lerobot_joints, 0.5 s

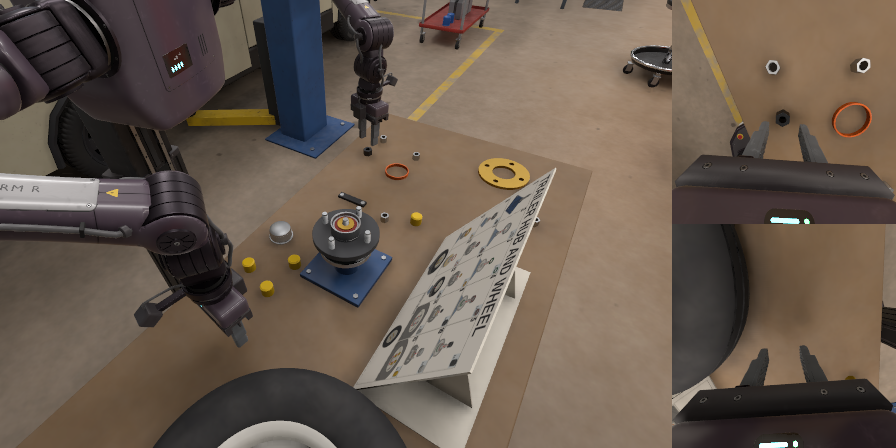R joints 108 80 -131 122 -68 -9 63, 343 -343 98, 0 1 -100, -91 41 0, 44. L joints 95 70 -123 108 -62 -7 1, 394 348 60, 0 0 -100, 82 -57 0, 42. Torso joints 781. Base. Camera 634 -582 664, -25 66 -71, 95 32 -4
{"right_j1.pos": 108.1, "right_j2.pos": 79.8, "right_j3.pos": -131.4, "right_j4.pos": 121.6, "right_j5.pos": -67.6, "right_j6.pos": -9.3, "right_j7.pos": 62.8, "right_grip.pos": 40, "left_j1.pos": 94.8, "left_j2.pos": 69.7, "left_j3.pos": -123.2, "left_j4.pos": 108.0, "left_j5.pos": -61.8, "left_j6.pos": -7.2, "left_j7.pos": 0.9, "left_grip.pos": 38, "t1.pos": 780.7, "forward.pos": 0.0, "left.pos": 0.0, "turn_left.pos": 0.0}

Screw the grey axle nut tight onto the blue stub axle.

{"right_j1.pos": 108.1, "right_j2.pos": 79.8, "right_j3.pos": -131.4, "right_j4.pos": 121.6, "right_j5.pos": -67.6, "right_j6.pos": -9.3, "right_j7.pos": 62.7, "right_grip.pos": 40, "left_j1.pos": 91.0, "left_j2.pos": 68.1, "left_j3.pos": -123.7, "left_j4.pos": 105.2, "left_j5.pos": -58.0, "left_j6.pos": -8.0, "left_j7.pos": 2.4, "left_grip.pos": 38, "t1.pos": 780.7, "forward.pos": 0.1, "left.pos": 0.0, "turn_left.pos": 0.0}
